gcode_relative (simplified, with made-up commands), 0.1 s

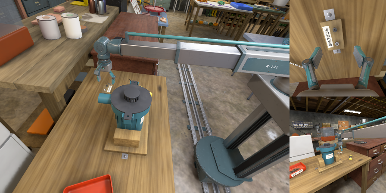R 988 -124 55, 0 0 -100, 99 -13 0, 77. Base. Camera 777 561 607, -4 -73 -69, -99 -5 11

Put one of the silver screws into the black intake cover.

G91 G1 X-0.6 Y0.5 Z-5.0 A0.0 B0.0 C0.0 S36.5
